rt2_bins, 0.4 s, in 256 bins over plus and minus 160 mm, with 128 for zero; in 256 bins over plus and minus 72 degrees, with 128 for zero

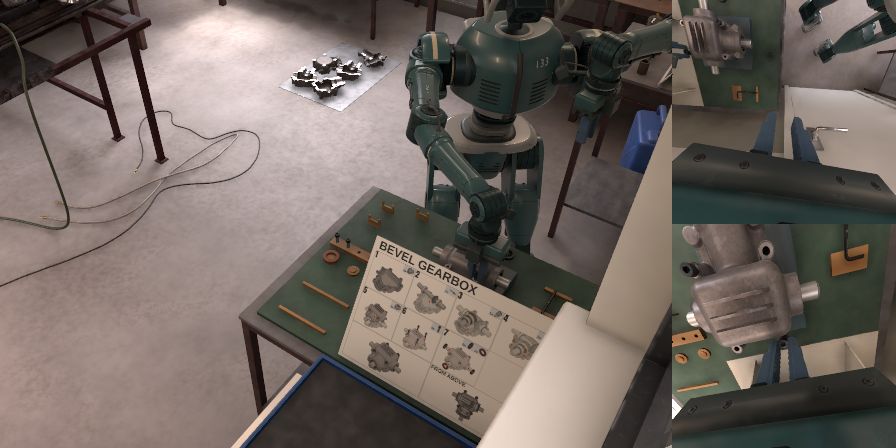R 642 -161 1020, 0 1 -100, 59 81 1, 12. L 448 81 1260, 0 -1 -100, -70 71 -1, 22. Base. Camera 1663 -472 2157, -72 0 -69, 1 100 -1

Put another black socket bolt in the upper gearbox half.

0 128 128 121 128 128 128 255 128 128 128 128 128 128 204 128 128 128
